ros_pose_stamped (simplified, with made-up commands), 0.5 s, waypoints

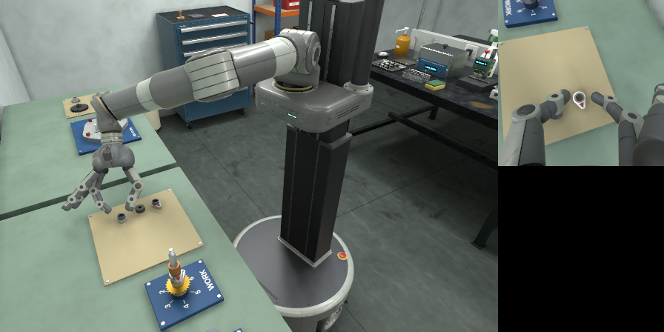R 657 -114 911, 32 50 -81, 86 -51 3, 37, tips 0 -31 176, 30 125 157, 0 29 178, -30 125 157. Base. Camera 848 678 1551, -54 -62 -58, -75 66 -1
pose: {position: {x: 0.6570, y: -0.1142, z: 0.9109}, orientation: {x: -0.823, y: -0.474, z: -0.277, w: 0.143}}
gripper: {position: 0.0367}
thumb: {thumb_x: 0.0000, thumb_y: -0.0313, thumb_z: 0.1762}
index: {index_x: 0.0303, index_y: 0.1246, index_z: 0.1569}
middle: {middle_x: 0.0000, middle_y: 0.0288, middle_z: 0.1776}
ring: {ring_x: -0.0303, ring_y: 0.1248, ring_z: 0.1567}
base: {forward: 0.0000, left: 0.0000, turn_left: 0.000}

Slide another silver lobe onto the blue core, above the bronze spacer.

pose: {position: {x: 0.6571, y: -0.1140, z: 0.8813}, orientation: {x: -0.824, y: -0.474, z: -0.277, w: 0.142}}
gripper: {position: 0.0370}
thumb: {thumb_x: 0.0000, thumb_y: -0.0316, thumb_z: 0.1760}
index: {index_x: 0.0303, index_y: 0.1255, index_z: 0.1567}
middle: {middle_x: 0.0000, middle_y: 0.0290, middle_z: 0.1776}
ring: {ring_x: -0.0303, ring_y: 0.1241, ring_z: 0.1570}
base: {forward: 0.0002, left: 0.0000, turn_left: 0.000}
